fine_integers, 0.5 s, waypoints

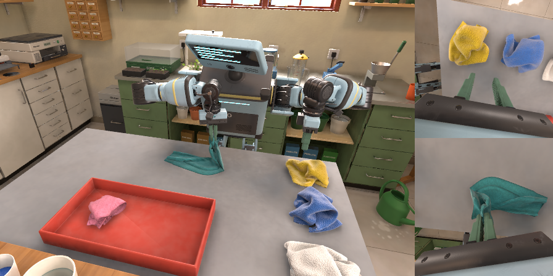R 427 -44 936, 2 6 -100, 29 -96 -5, 4. L 482 311 994, -1 0 -100, 100 -7 -1, 40. Base. Camera 1348 124 1476, -85 -18 -50, -22 98 2
42693,-4381,93573,-30498,-4519,-493,429,48209,31063,99370,-22963,-21313,32,3955,0,0,0

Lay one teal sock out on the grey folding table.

44152,-15595,89873,-26992,1390,-808,108,48196,31060,99335,-22957,-21312,32,3955,6,-16,-1
